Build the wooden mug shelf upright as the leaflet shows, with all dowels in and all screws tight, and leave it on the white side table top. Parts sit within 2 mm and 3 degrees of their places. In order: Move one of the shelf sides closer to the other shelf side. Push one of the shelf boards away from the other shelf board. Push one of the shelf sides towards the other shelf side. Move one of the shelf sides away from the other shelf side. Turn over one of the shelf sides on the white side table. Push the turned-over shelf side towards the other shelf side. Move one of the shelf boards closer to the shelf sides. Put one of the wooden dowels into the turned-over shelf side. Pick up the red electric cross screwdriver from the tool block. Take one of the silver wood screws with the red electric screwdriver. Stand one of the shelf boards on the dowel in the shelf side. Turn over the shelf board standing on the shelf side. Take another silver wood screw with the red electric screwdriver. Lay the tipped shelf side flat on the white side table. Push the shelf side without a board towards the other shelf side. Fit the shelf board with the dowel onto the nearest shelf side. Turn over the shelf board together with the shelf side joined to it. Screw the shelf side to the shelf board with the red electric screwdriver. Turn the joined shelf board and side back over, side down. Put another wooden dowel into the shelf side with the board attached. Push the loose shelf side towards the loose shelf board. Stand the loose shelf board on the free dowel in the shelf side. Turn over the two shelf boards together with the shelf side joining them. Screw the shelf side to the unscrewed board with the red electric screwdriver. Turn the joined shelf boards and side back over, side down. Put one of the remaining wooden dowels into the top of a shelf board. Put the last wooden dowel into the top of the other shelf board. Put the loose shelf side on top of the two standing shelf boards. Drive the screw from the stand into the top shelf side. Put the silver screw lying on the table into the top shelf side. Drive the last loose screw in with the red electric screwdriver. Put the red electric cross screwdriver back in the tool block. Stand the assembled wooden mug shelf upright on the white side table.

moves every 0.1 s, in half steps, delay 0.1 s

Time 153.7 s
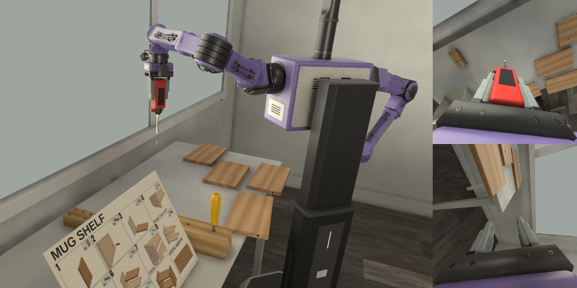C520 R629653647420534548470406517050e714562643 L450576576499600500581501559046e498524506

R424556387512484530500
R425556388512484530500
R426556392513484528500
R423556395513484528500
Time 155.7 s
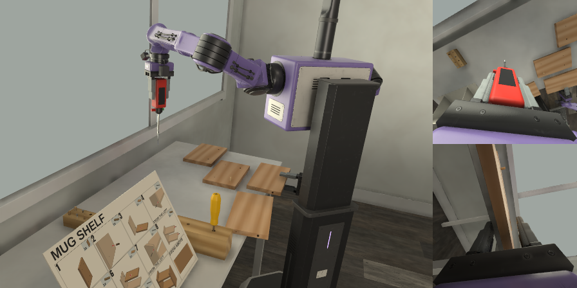C520 R583672620406500533500400500050e669608645 L451576576500600500581500559046e497524506

R476500508
hold
hold
hold
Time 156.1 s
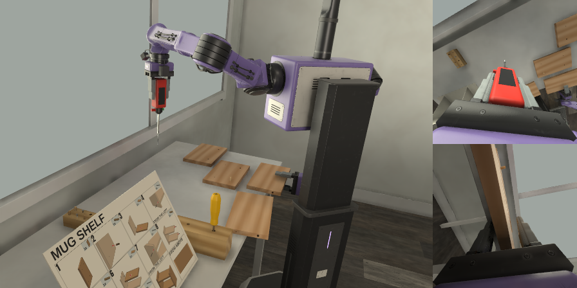C520 R579672621406500533500400500050e666608646 L451576576500600500581500559046e497524506

hold
R502500501500500500460
R502500501500500500460
R502500501500500500462
hold
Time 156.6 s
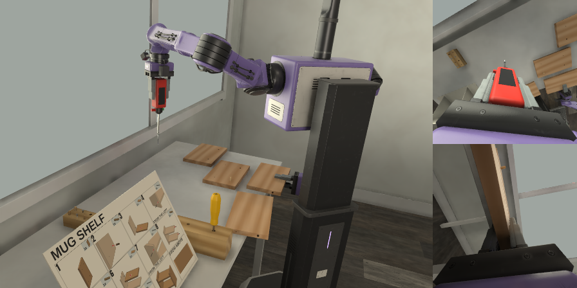C520 R579672621406500533500400500022e666608646 L451576576500600500581500559046e497524506

hold
hold
R497456503503504497500e525484514 L502488501
R492414505507506494500e541468527 L502480501
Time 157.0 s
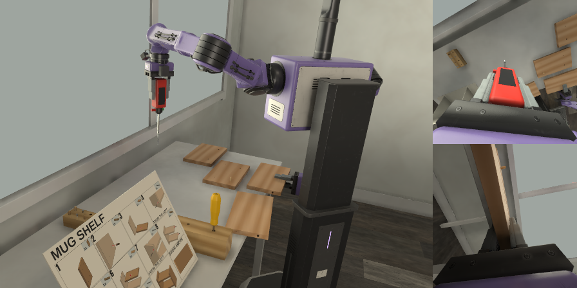C520 R579672621406500533500400500022e666608646 L451576576500600500581500559046e497524506

R479388509516510487500e549462529 L502474501
R470392510524514481500 L502472501
R463404512531518475500 L501472498
R462416511532518474500 L501470498
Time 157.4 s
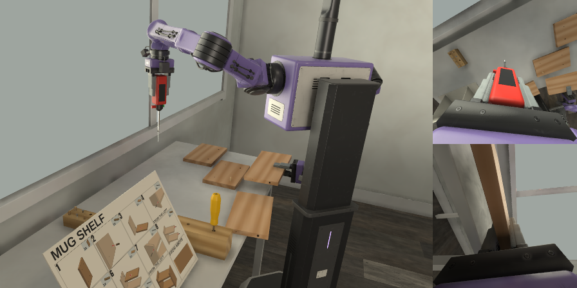C520 R576657623408507540489401492022e672603650 L451573576500600500581500559046e497523506

R462422511532518472500 L501470498
R462426511532518472500 L502470501
R462426511533518470500 L502470501
R462428511533518470500 L502472501
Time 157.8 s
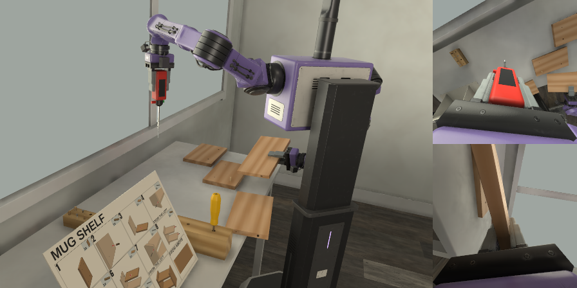C520 R569644625415514551471407477022e674603649 L451568576500600500581500559046e498522507

R462428511533518470500 L500472500
R462426511533518470500e471534463 L501472498
R464426510533520470500 L501470498
R466430510530518471500 L503472499
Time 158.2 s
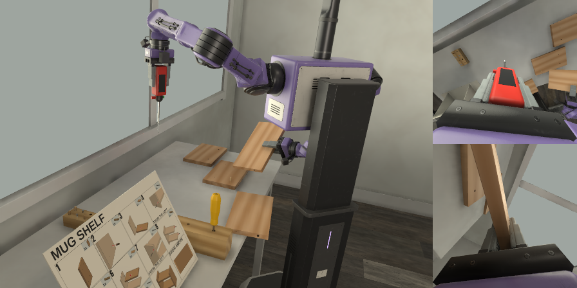C520 R563633627424519563452420465022e670607645 L450564576500600500581500559046e498521507

R476448506522514481500 L503478499
R488470504
R497488501505502498500 L502494501
hold
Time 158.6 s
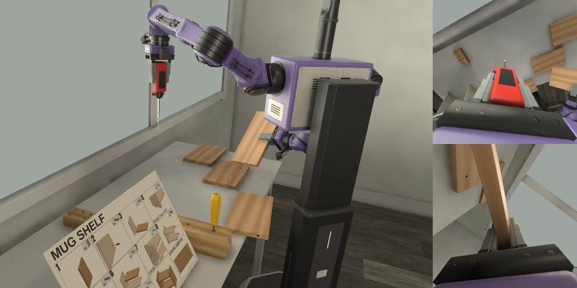C520 R559626628431520570440430461022e665612639 L451561576500600500581500559046e498520508

hold
hold
hold
hold
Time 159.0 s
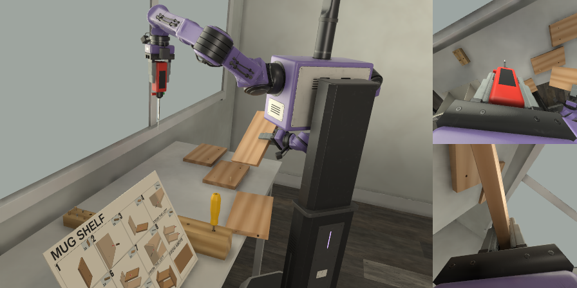C520 R559625628431520570440430461022e665612639 L451561576500600500581500559046e498520508

L503498499
hold
hold
B499500502
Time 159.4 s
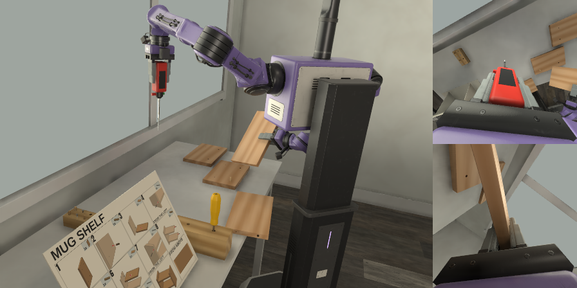C520 R559626628431520570440430461022e665612639 L451562576500600500581500559046e498520508

B498500510
R501496498 L501496496 B495500521
B492500532
B489500542
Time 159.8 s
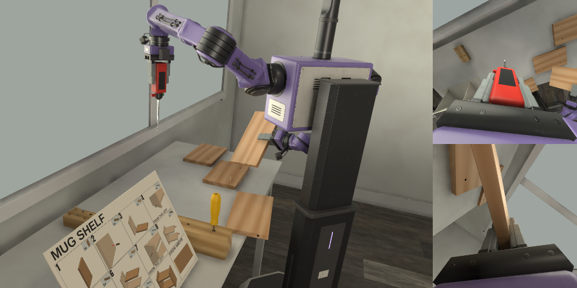C520 R557626626429520567442430458022e663612640 L451562570500600500578500562046e500520504

L503496493 B487499552
R502496496 L503496495 B485499560
R501496498 B483499566
L504496498 B481499572
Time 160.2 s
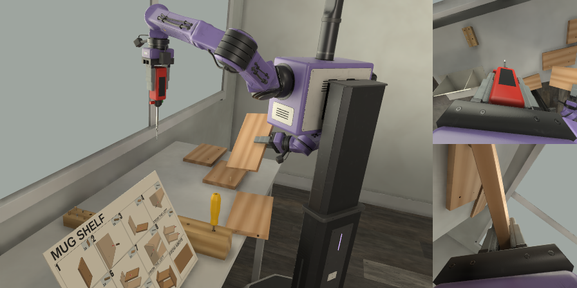C520 R551625612419520555449430450022e654612643 L455561540500600500568500573046e513520485

R501496498 B480499578
L505496496 B480498581
B479498582
B479498581
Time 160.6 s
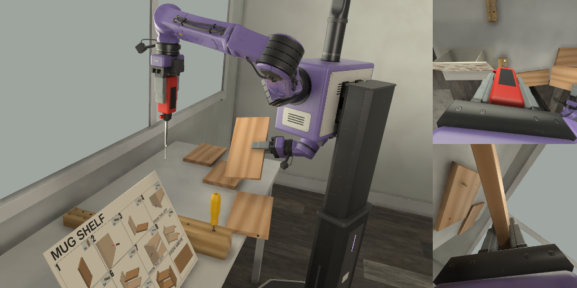C520 R546625592409520535462430439022e639612646 L469561499500600500549500587046e537520460

B480498579
B481498577
B481498573
B482499566
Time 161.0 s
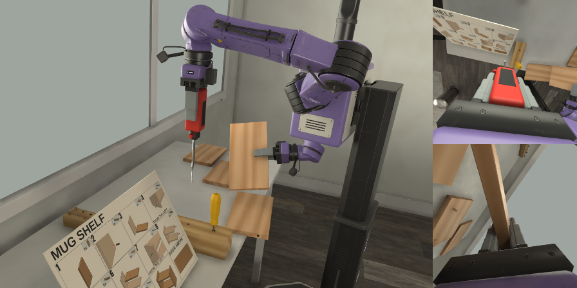C520 R545625571403520513477430432022e624612645 L492561463500600500528500596046e568520441

B485499559
B487499551
R500498504 L498496505 B489499543
B492499532
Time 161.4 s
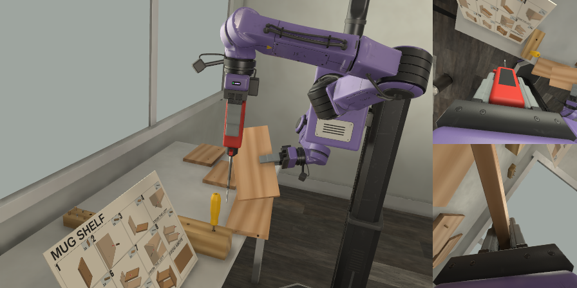C520 R549625556402520497488430429022e612612641 L514561441500600500511500599046e594520431

B495499522
L497498503 B497500511
R499498504
L497498505
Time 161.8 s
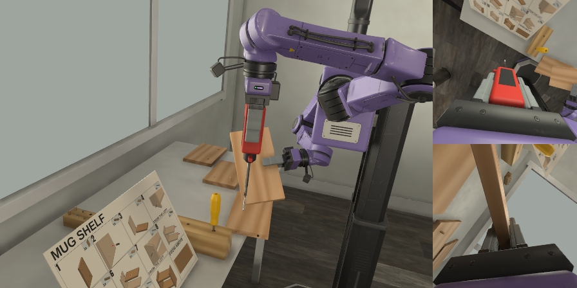C520 R550625551402520491492430429022e608612640 L522561434500600500506500600046e604520428

hold
hold
R502498499
hold
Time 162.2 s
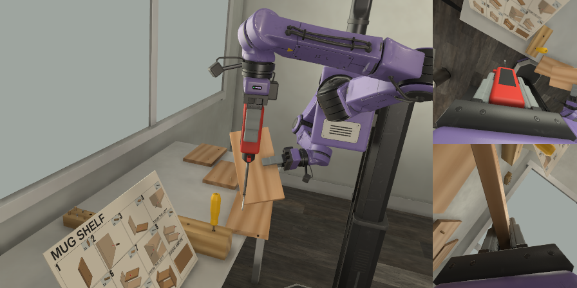C520 R550625552402520491492430429022e608612640 L521561435500600500506500600046e604520428

hold
hold
R485492532513506502500 L455494511501506504500
R469488565527512504500 L412490521503510509500
R455484593537516504500 L372490528504516513500
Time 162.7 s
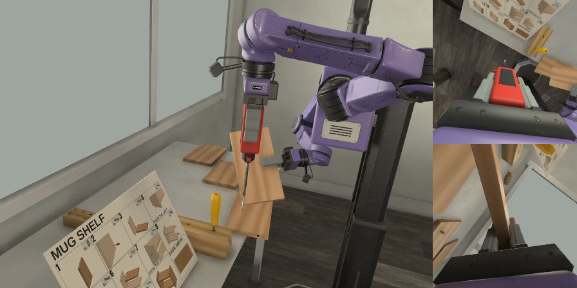C520 R550625552402520492492431428022e608612640 L520561435499600500506500600046e603520428

R447484600540518506500 L359492532503516516500
R448482597540516506500 L362492529503516516500e361586477
R455482593538516506500 L370488529503514514500e348624486
R457480592538516506500 L375482529504514513500
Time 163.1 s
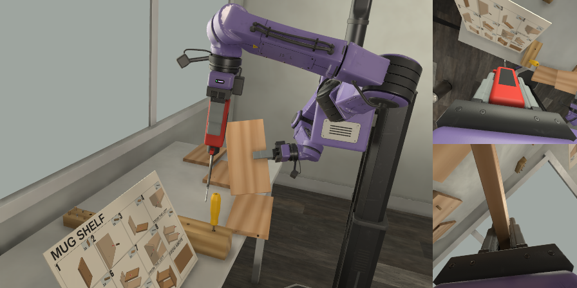C520 R542623567402519505486448416022e608608647 L499560439493600502515499599046e584525424

R456480595540518506500 L370478535504512511500
R453482598542518505500e507476534 L368470542e329582563
R451482599540518506500 L371460549e346530581
R454484595540518506500 L385442553499498498500e369474588
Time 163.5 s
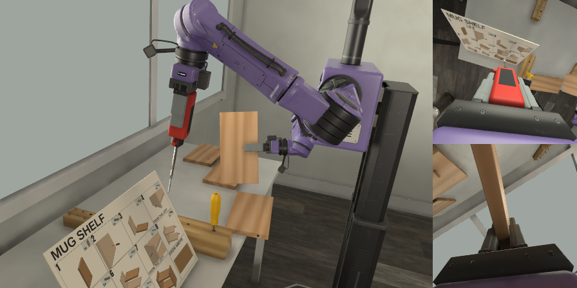C520 R535621582403514517479467408022e609604653 L479558443487599505522498598046e557546427

R459486592538516506500 L406422552496492495500e395430590
R463490584536514507500 L425410548494486489500e418396595
R467500572532512506500 L444406540492480488500e436380597
R473512559525510504500 L456408534491478486500e448374610
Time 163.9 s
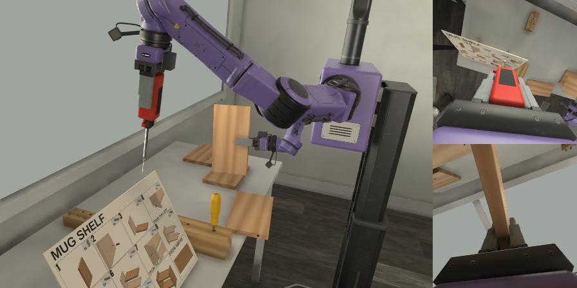C520 R527619597404507529471487405022e610600658 L461549452491599505519497598046e537539441

R479522549520510504500 L465412528491478486500e455382631
R487534532513506502500 L479430518493482492500e468412612
R493542517 L491452509e484448571
R500536506
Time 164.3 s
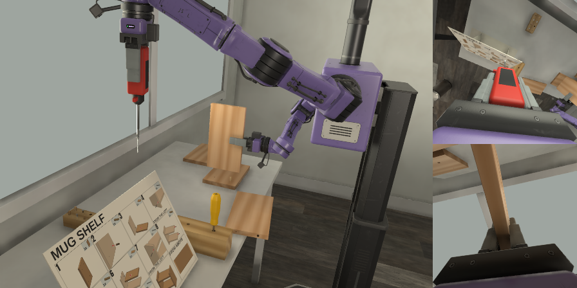C520 R523622605406502534466499406022e609598660 L454537457500600501508499600046e529521460

hold
hold
R502500499
hold
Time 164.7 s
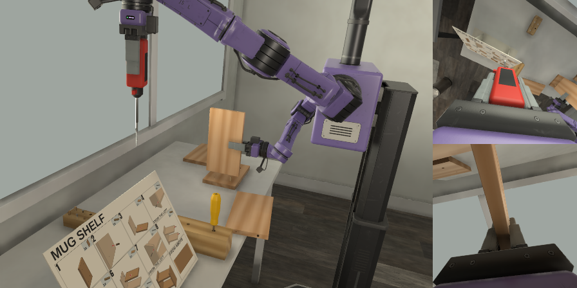C520 R523627606406502534466500406022e609599659 L454534457499600500506501600046e529518463

hold
hold
hold
L504496499
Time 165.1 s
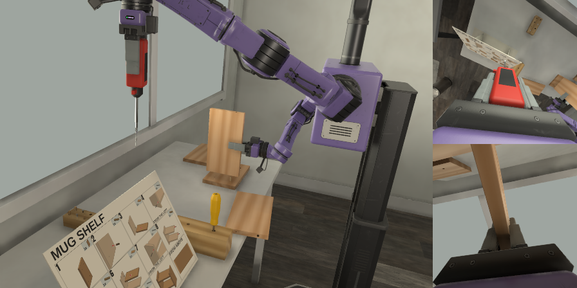C520 R523627606406502534466500406022e609599659 L454534457499600499506501600046e529518463

hold
hold
R502504499501500504500
R501512497504502505500 L504496501
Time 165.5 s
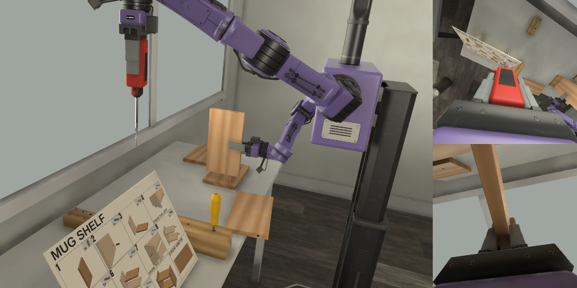C520 R523627606406502534466500406022e609599659 L454534457499600499506501600046e529518463

R503516495
R501516497
R502514499
R503514501
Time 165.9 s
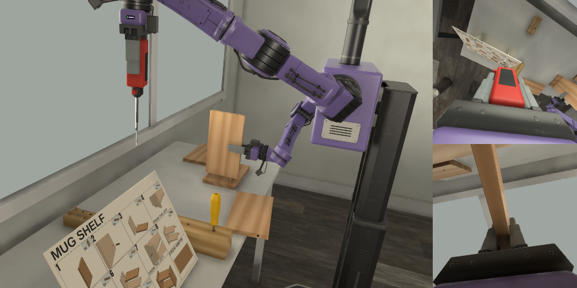C520 R523630606406500535465501406022e609601657 L454534457499600499506501600046e529518463

R503520501
R501524502
hold
R499524504497500499500 L495500504
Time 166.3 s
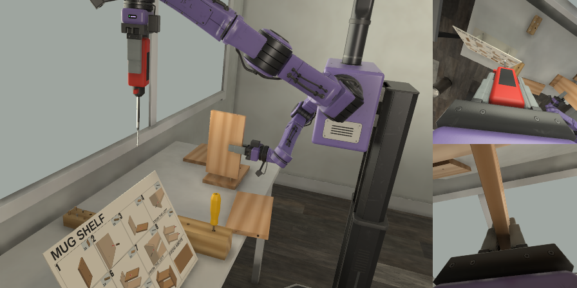C520 R523630605406499535465501406022e608601657 L455533457499600500506500600046e529518463

hold
hold
hold
hold
